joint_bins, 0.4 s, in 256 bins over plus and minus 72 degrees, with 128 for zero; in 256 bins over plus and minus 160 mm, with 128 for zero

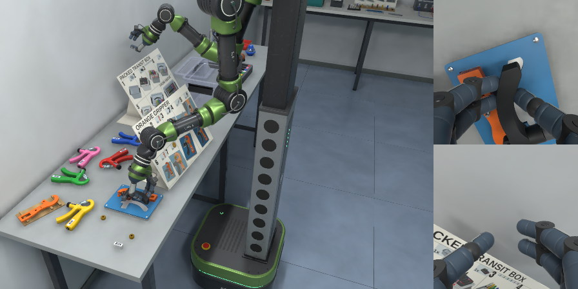R joints -20 9 123 4 -96 58, 612 -91 411, 87 -20 -45, 23 -65 72, 24, tips 0 -21 146, 12 20 147, -12 20 147. L joints 55 -15 100 -10 -47 -165, 269 508 65, -1 -2 -100, 41 91 -2, 12, tips 0 16 144, 12 -14 146, -12 -14 146. Torso joints 838. Base. Camera -315 1415 1035, 26 -78 -57, -94 -33 3

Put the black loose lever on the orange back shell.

128 128 128 128 128 128 48 128 128 128 128 128 128 128 128 128 128 130 124 129 129 128 1 128 128 128 128 128 128 128 128 128 128 128 128 128
